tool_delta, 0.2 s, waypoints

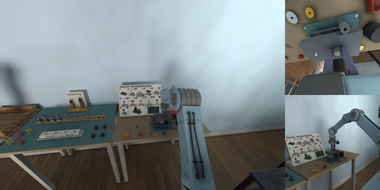R 177 572 655, 0 100 0, 99 0 12, 22. Camera 1487, 0 51 86, 100 0 0

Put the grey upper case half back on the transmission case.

R500500503500500499478
